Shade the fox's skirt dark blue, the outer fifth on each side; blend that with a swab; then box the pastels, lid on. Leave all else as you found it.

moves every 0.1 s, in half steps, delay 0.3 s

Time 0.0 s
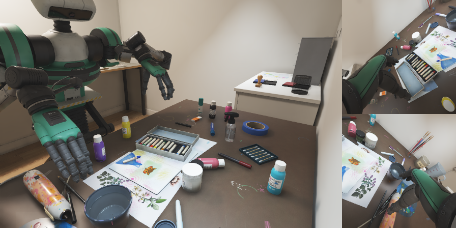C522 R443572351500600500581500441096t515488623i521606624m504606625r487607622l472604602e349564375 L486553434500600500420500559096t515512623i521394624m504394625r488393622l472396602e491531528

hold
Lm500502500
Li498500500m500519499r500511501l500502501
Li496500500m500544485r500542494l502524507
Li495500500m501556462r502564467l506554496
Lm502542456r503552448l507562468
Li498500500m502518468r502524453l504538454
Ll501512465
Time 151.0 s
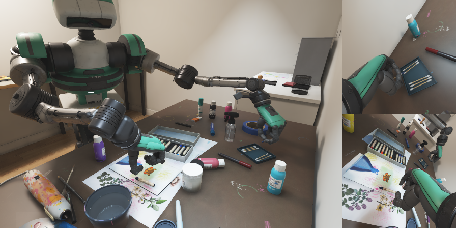C522 R485587363499600500565500576010t517529606i518565607m507543574r490540566l479539560e402546386 L591592407500600501458499591000t517460606i520448608m507455563r489457556l478458551e522546487

L499500502
L499498504
hold
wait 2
L487504495
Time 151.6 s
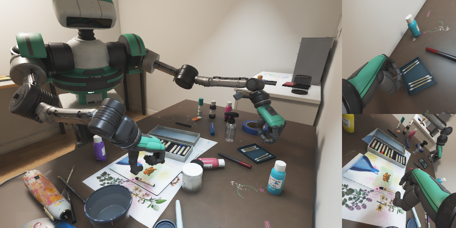C522 R485587363499600500565500576010t517529606i518565607m507543574r490540566l479539560e402546386 L591592407501600501458499591000t517460606i520448608m507455563r489457556l478458551e522546487

L476510491500504500500
L463518484500508500500
L454522481500508500500
L456526481499508502500e497518514
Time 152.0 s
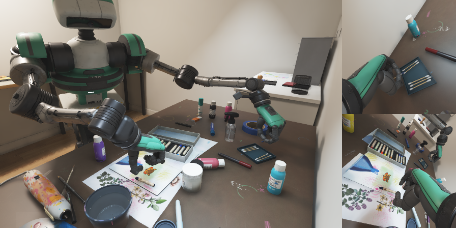C522 R485587363499600500565500576010t517529606i518565607m507543574r490540566l479539560e402546386 L590592407500600501458499591000t517460606i520448608m507455563r489457556l478458551e522547488

L467526486499506502500e497512509
L481526493500504500500
L492524497
L498518499
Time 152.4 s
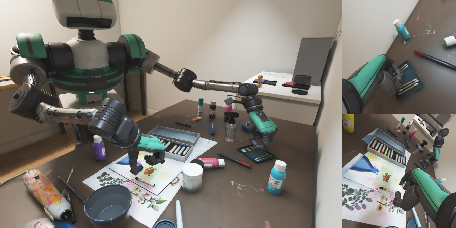C522 R485587363499600501565500576010t517529606i518565607m507543574r490540566l479539560e402546386 L581597403500600501463499593000t517460606i520448608m507455563r489457556l478458551e521551490

L500510500
L500504500
hold
hold
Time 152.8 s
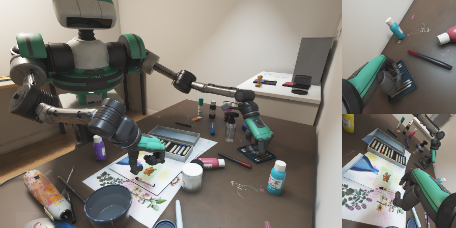C522 R485587363499600500565500576010t517529606i518565607m507543574r490540566l479539560e402546386 L579602402500600501465499594000t517460606i520448608m507455563r489457556l478458551e520553490

hold
Lt501495497i501505497
Lt500499500i500501500
Lt500501500i500499500
Lt500502500i500498500
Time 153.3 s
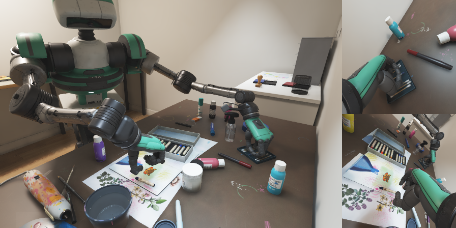C522 R485587363499600500565500576010t517529606i518565607m507543574r490540566l479539560e402546386 L579603402500600501465499594000t517460606i520448608m507455563r489457556l478458551e520553490

Lt500503500i500497500
Lt500505500i499493500m500501503r500501502l501501502
Lt500503500i499495500m500501506r500501504l500501503
Lr501503505l501502506
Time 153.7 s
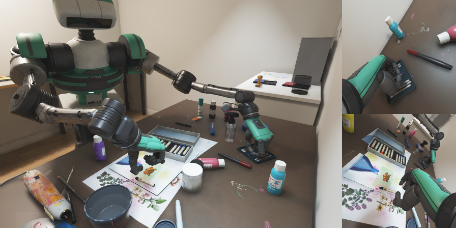C522 R485587363499600500565500576010t517529606i518565607m507543574r490540566l479539560e402546386 L579603402500600501465499594000t517461606i520447608m507455563r489457556l478458551e520553490

Lm500500506r500501506l500501503
Lm500501505r500500504
Lm500501504r500499503l500500502
Lm500500503r500500502
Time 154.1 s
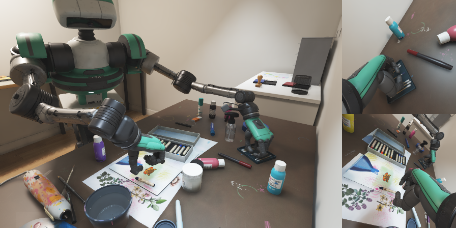C522 R485587363499600500565500576010t517529606i518565607m507543574r490540566l479539560e402546386 L579603402500600501465499594001t517465606i519441608m507456569r490459560l478460555e520553490

Lr500500502
Ll501500502
Lr500501501
R499504502499496497500 L500496500
R501512503498492495500 L500490500l500501501
R506524502495484492500 L499482502
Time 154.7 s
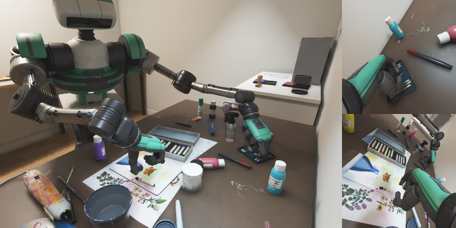C522 R485587363499600500565500576010t517529606i518565607m507543574r490540566l479539560e402546386 L579603402500600501465499594001t517465606i519441608m507456574r490459565l478460558e520553490

R508536503490476486500 L499472502
R508542503490476486500 L498462499
R504544501493482489500 L500448500
R502536501496490494500 L500446500
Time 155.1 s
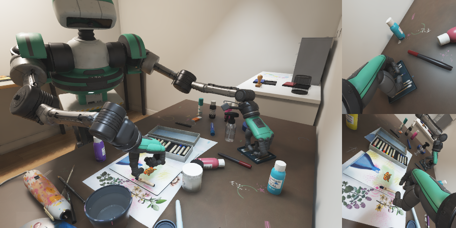C522 R485590363503600499560499580010t517529606i518565607m507543574r490540566l479539560e403547386 L579601402501600501465500594001t517465606i519441608m507456574r490460566l478461559e520552491

R500528500 L499456502
R502516501 L498472499
R499506502 L500486500
R500500500
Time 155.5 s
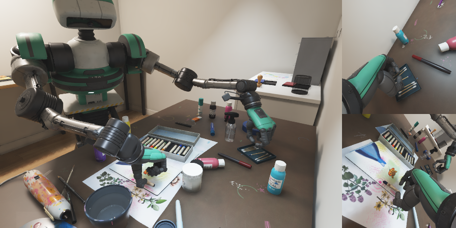C522 R487599363511599494548499588010t517529606i518565607m507543574r490540566l479539560e404549388 L579591402501600501465500594001t517465606i519441608m507456574r490460566l478461560e521550492

hold
hold
R499500502
R499504502
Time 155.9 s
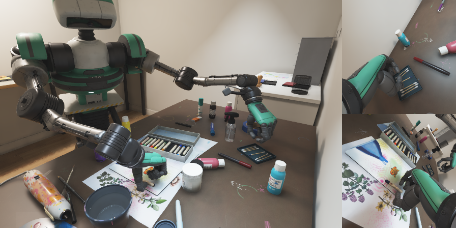C522 R487602364511599494548500588010t517529606i518565607m507543574r490540566l479539560e404550389 L579588402500600501465499594001t517465606i519441608m507456574r490460566l478461560e522549492

R500508500
R500510500
R500510500
R500512500
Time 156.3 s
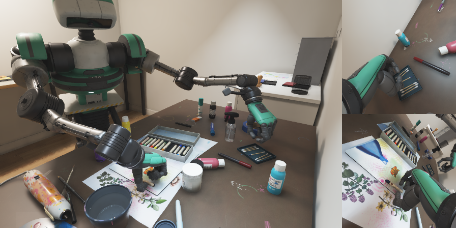C522 R487602364511599494548500588010t517529606i518565607m507543574r490540566l479539560e404550389 L579588402500600501465499594001t517465606i519441608m507456574r490460566l478461560e522549492

R498498499i500500501
hold
Ri500500501
hold
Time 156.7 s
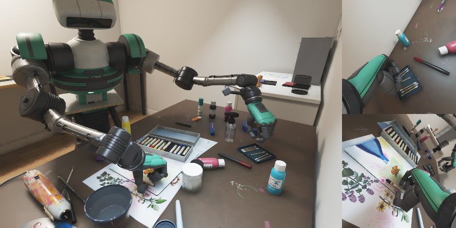C522 R487603364512599494548500588010t517529606i518565606m507543574r490540566l479539560e405550389 L579588402500600501465500594001t517465606i519441608m507456574r490460566l478461560e522549491

hold
hold
Rt500504500i500496500
Rt500505500i500495500
hold
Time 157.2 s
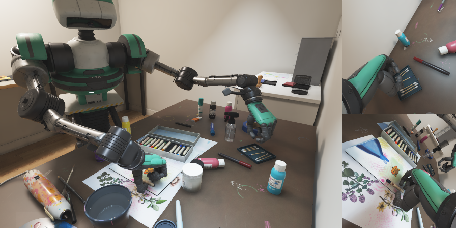C522 R487603364512599494548500588010t517529606i518565608m507543574r490540566l479539560e404550389 L579588402500600501465500594001t517465606i519441608m507456574r490460566l478461560e522549491

Ri500495500
Ri500495500
Rt500502500
Rt500502500i500496500
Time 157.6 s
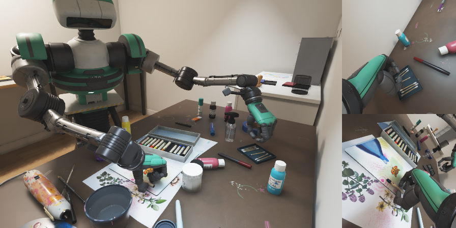C522 R487603364511599494548500588003t517533606i518560607m507543574r490540566l479539560e404550389 L579588402500600501465500594001t517465606i519441608m507456574r490460566l478461560e522549492

Rt500503500i500496500
Rt501500500i500499500
Rt501502498i501498498m500500498r500500498l500500499
Rt501504497i501496497m500500497r500500497l501500497
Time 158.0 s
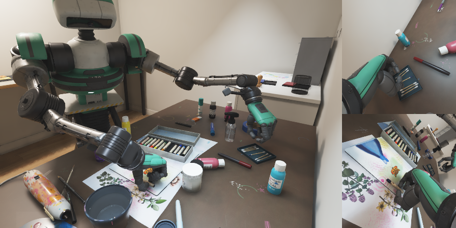C522 R487603364512599494548500588000t517535606i519556608m507543574r490540566l479539560e404550389 L579588402500600501465500594001t517465606i519441608m507456574r490460566l478461560e522549492

Rt501505497i501495497m500500497
Rt501506498i501495498m500500497r500500497l501501497
R500500500t500505498m500500497r500500497l501501497
R500502500i501494498m500500497
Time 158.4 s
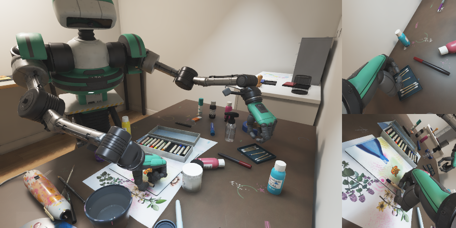C522 R487603364511599494548500588000t518536605i519555607m507543572r490540564l479539558e404550389 L579588402500600501465499594001t517465606i519441608m507456574r490460566l478461560e522549492

Rt500505498m500500497r500500497l500500498
Rm500500497l500500498
hold
Rm500500497r500501497l500501498
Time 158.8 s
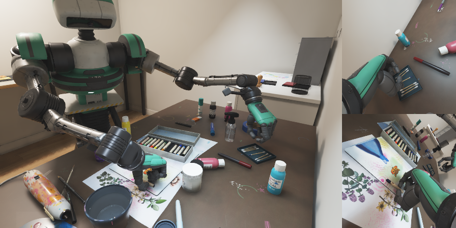C522 R487603364512599494548500588000t518536606i519555607m507543568r490540561l479540555e405550389 L579588402500600501465500594001t517465606i519441608m507456574r490460566l478461560e522549492

hold
hold
R500496500m500501498r500501499l500501499 L489494502500504500500
R499488502 L475486505500508500500
R500470506 L454474509500512500500
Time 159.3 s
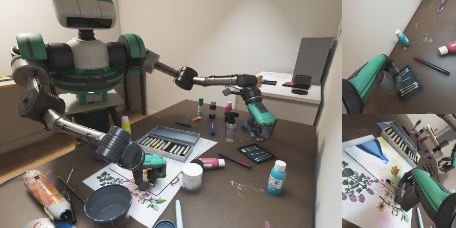C522 R487603364512599494548500588000t518536606i519555608m507543564r490541557l478541552e405550389 L579588402500600501465500594001t517465606i519441608m507456574r490460566l478461560e522549491

R501456513t501506497m500501500r500502499 L436466511500516500500
R505448525498502499500 L425462513500520500500
R509452533498508499500 L420460515500522500500
R508468535498518499500 L421464522501522503500
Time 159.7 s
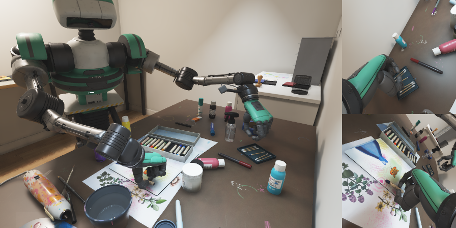C522 R487600364511599494548500587000t517536606i519555608m507544563r490542556l478542551e404550388 L574585403501600501470500595001t517465606i519441608m507456574r490460566l478461560e522550496

R507482533496526499500 L425468530501524503500
R506492530496532499500 L429474542501526503500
R509498529494534498500 L433480554502526501500
R509500529494534498500 L435484561500526500500
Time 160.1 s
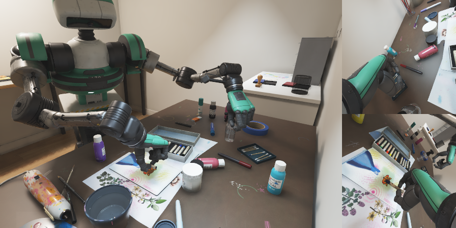C522 R489591370511599492554501584000t517536606i519555608m507545563r490543556l478542551e400553387 L557577406501600500485500599001t517465606i519441608m507456574r490460566l478461560e523550505

R507500528494536498500 L436486564499526502500
R507500526494536498500 L436486564501528503500e496462573
R507500528494536498500 L438488562501528503500
R507500528494536498500 L441488561501526503500
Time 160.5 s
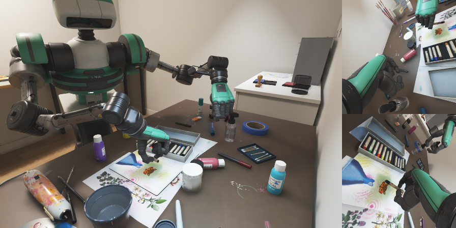C522 R490590376510598485573503568000t517536606i519555608m507545563r490543556l478542551e393560388 L543573417502600500503499600001t517465606i519441608m507456574r490460566l478461560e523548518

R507500528494534498500 L444488558501524503500
R509500529494534498500 L456490543501518503500
R509498529494536498500 L471494527501512503500
R509500527494536498500 L487496512
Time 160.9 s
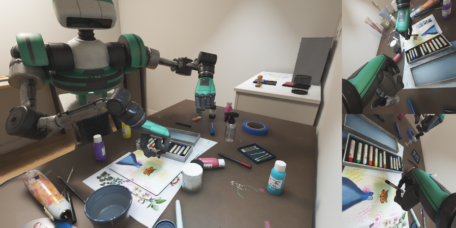C522 R492590382506597479589505546000t517536606i519555608m507545563r490543556l478542551e390565390 L530570431501600500523500597001t517465606i519441608m507456574r490460566l478461560e521538534

R509500527494536498500 L495498502500502500500
R509500529494536498500
R507500528494534498500
R507500528494534498500
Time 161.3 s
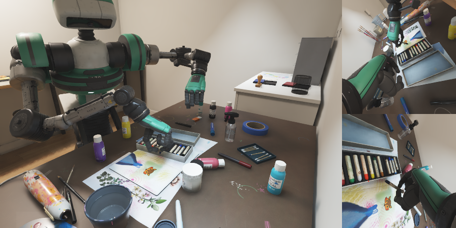C522 R493590388501596473598504521000t517536606i519555608m507545563r490543556l478542551e390568394 L523569437500600501532499595001t517465606i519441608m507456574r490460566l478461560e520525541

R509500527494536500500
R509500529494536500500
R509500527492536497500e530498522
R507500526492534497500e529496519
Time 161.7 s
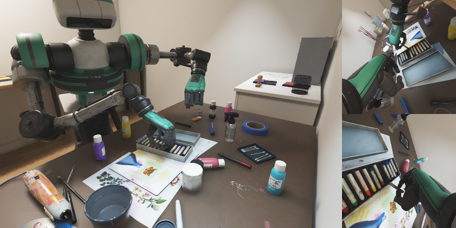C522 R495590393496595470600503495000t517536606i519555608m507545563r490543556l478542551e394570398 L523569437501600501532499595001t517465606i519441608m507456574r490460566l478461560e520525541

R506498524494530498500e531490514
R506498519496524499500e526486505
R504498512497516501500t501505498i501494496e517486500
Re508492501
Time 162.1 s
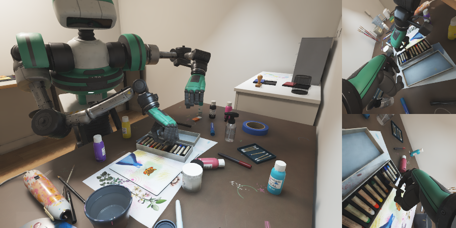C522 R496590399489594467595501469000t517536606i519555608m507545563r490543556l478542551e400570403 L523569437500600501532499595001t517465606i519441608m507456574r490460566l478461560e520525541

R499500502
hold
hold
R504508501e500496496
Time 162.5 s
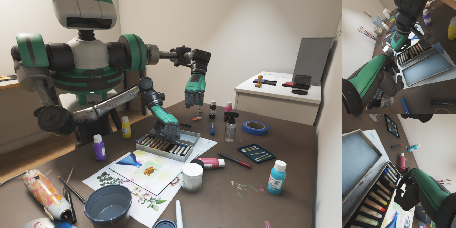C522 R497590402484593467590500457000t518536606i519555608m507545563r490543556l478542551e404568404 L523569437500600501532499595001t517465606i519441608m507456574r490460566l478461560e520525541

R508518503e501494492
R507524505e502490490
R507528505e500488487
R505520504e500488487
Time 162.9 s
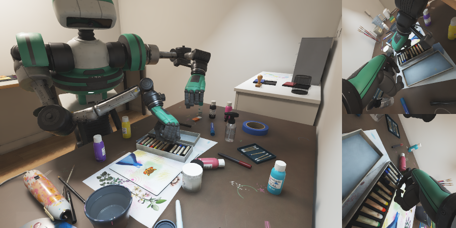C522 R498591402484593467590500457000t518536606i519555608m507545563r490543556l478542551e404568404 L523569437500600501532499595001t517465606i519441608m507456574r490460566l478461560e520525541

R499514502e500492489
R500506500e498496493
Re499498497
hold
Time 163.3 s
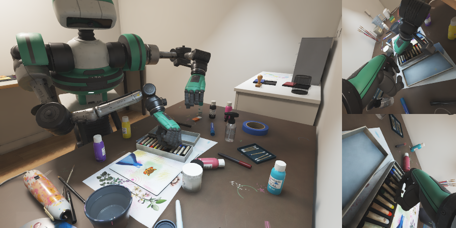C522 R499596403484593467590500457000t518536606i519555608m507545563r490543556l478542551e405565401 L523569437500600501532499595001t517465606i519441608m507456574r490460566l478461560e520525541

hold
Rt500503499i500497498
Rt500500499i500500501
Rt500499500i500501500
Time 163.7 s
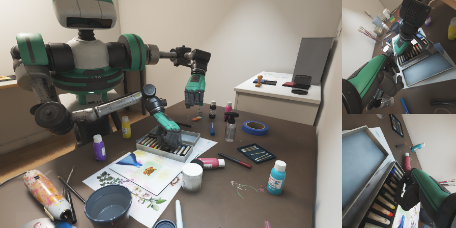C522 R499597403484593467590500457000t518535606i519555608m507545563r490543556l478542551e405565400 L523569437501600501532499595001t517465606i519441608m507456574r490460566l478461560e520525541

Rt500498500i500502500
Rt500497500i500503499
Rt500495501i499508500m500499503r500498502l500499502
Rt500495500i499508500m500499506r500499504l501498503
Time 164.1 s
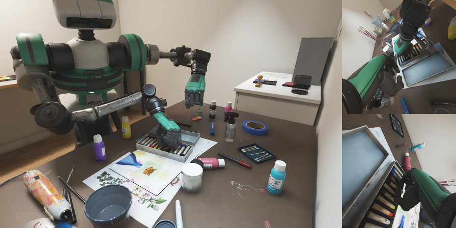C522 R499597403484593467590500457001t517535606i519555608m507545563r490543556l478542551e405565400 L523569437500600501532499595001t517465606i519441608m507456574r490460566l478461560e520525541

Rt500497500r500498507l501498506
Ri499503500m500500506l500499504
Rm500500505
Rm500499505r500500502l500500502
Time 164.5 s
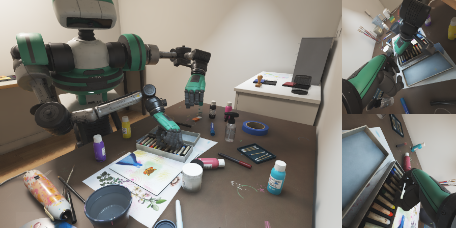C522 R499597403484593467590500457010t517529606i518563608m507544567r490542558l478540553e405565401 L523569437500600501532499595001t517465606i519441608m507456574r490460566l478461560e520525541

Rr500500502
hold
Rr500500502l501500501
hold
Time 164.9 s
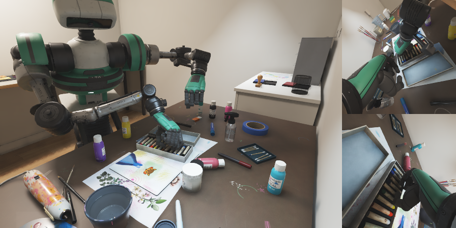C522 R499597403484593467590500457010t517529606i517565608m507543574r490541564l478540558e405565401 L523569437500600501532499595001t517465606i519441608m507456574r490460566l478461560e520525541

Rt500505500i501495500r500499501l500500501
hold
Ri501495500
Ri500495500
Rt500501500i500495500
Rt500501500i500495500
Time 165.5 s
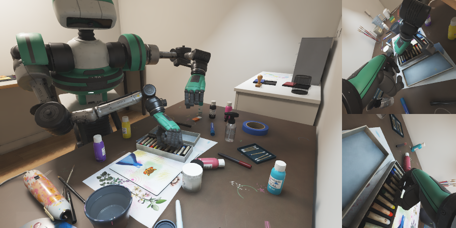C522 R499597403484593467590500457004t518533606i518561608m507543574r490540566l478540559e405565400 L523569437500600501532499595001t517465606i519441608m507456574r490460566l478461560e520525541

Rt500503500i501495500
Rt500503500i501495499
Rt500504500
Rt500499500i500499500
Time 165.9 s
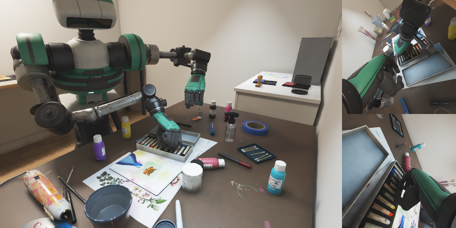C522 R499597403484593467590500457000t517534606i519556608m507543574r490540566l478540559e405565400 L523569437500600501532499595001t517465606i519441608m507456574r490460566l478461560e520525541

Rt500501498i500497498m500501499r500500499
Rt501502498i501495497m500500497r500500497l501500497
Ri501496497
Rt501504499i501495498m500500497r500500497
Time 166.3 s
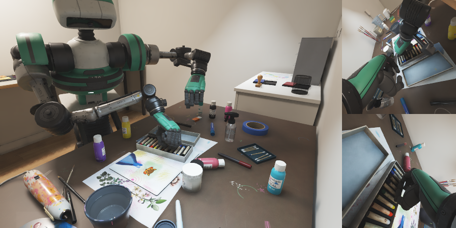C522 R499597403484593467590500457000t517536607i519553609m507543574r490540566l478540559e405565401 L523569437501600501532499595001t517465606i519441608m507456574r490460566l478461560e520525541

Rm500500497r500500497l500500498
Rm500500497l500500498
R501500503t500504498m500500497r500500497l500500498
R500502504m500500497l500501498
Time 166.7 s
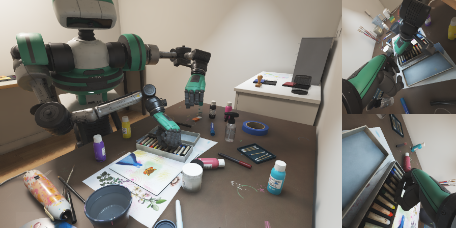C522 R499597403484593467590500457000t518535606i519553608m507543570r491540562l479540556e405565401 L523569437500600501532499595001t517465606i519441608m507456574r490460566l478461560e520525541

R500502504
R500502504m500501498r499501499l500501498
Rt501503499i501496497m500501498
Rt500503499r500501499
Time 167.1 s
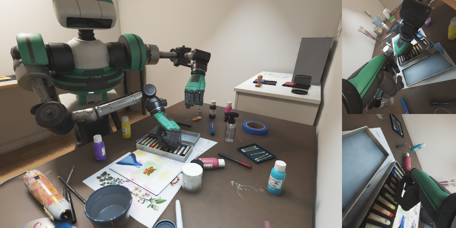C522 R499597403484593467590500457000t517536606i519552609m507543567r491540559l479540554e405565401 L523569437500600501532499595001t517465606i519441608m507456574r490460566l478461560e520525541

Rr500501499
Rr500501499
Rt501502500i500499499m500500501r500501500
Rt500498501i499505501m500499504r500500503l501499503
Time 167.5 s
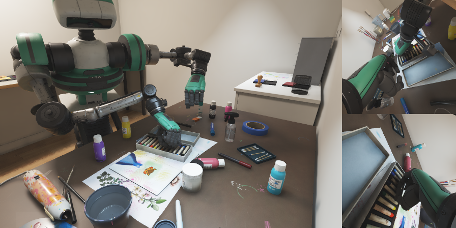C522 R499597404484593467590500457000t517538605i520550607m507544565r490541558l478541552e405565401 L523569437500600501532499595001t517465606i519441608m507456574r490460566l478461560e520525541

Rt500494501i498511501m499500506r500499504l500499503
Rt500492502i498512500m499500506r500499507l500499506
Ri498509500m500500506l500499505
Rt500496501i499506501m500499504r500500504
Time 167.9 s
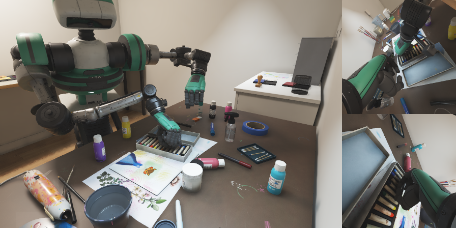C522 R499597404484593467590500457000t517538605i519552607m507544567r490541559l479540554e405565401 L523569437500600501532499595001t517465606i519441608m507456574r490460566l478461560e520525541

Rt500498500i499505501m500500502
Ri499505501m500500501
Rt500499500
hold
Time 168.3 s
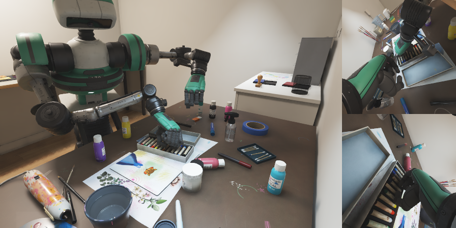C522 R499597404484593467590500457007t517531607i518562607m506543574r490540566l479539559e405565401 L523569437501600501532499595001t517465606i519441608m507456574r490460566l478461560e520525541

hold
Ri500500501
Lt500501501i499498502
Rt500501500 Lt501507508i498489511m499500511
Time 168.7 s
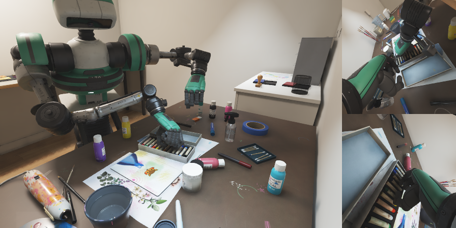C522 R499597404484593467590500457010t517530607i517566607m506543574r490541566l479539559e405565401 L523569437500600501532499595001t517465606i519441608m507456574r490460566l478461560e520525541

Ri500499501 Lt500524517i499473517m498486535
Lt500538516i502461513m497458547
Lt499534509i506466504m499443537
Ri500499500 Lt498525501i506483500m502453517
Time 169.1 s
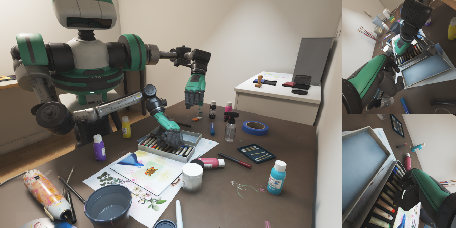C522 R499597404484593467590500457009t517530607i518565608m506543574r490541566l479539559e405565401 L523569437501600501532499595008t518469611i517435616m506457581r490460566l478461560e520525541

Lt498512498i504493499m503474502
Ri500499499 Li502497500m502489500
hold
R500498500i500500499 Lt499497501i500502501m500501500
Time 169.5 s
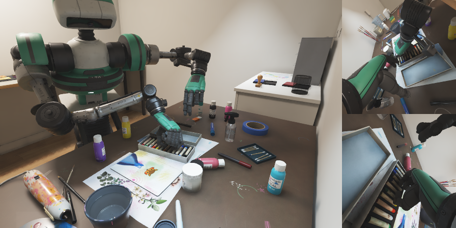C522 R499597404484593467590500457008t517531607i518564609m506543574r490541566l479539559e405565401 L523569437501600501532499595096t516509624i523396625m505400626r490460566l478461560e520525541

R500496500 Lm500504500
R500490500
R500476500 Li500501500
R498460499e507480488
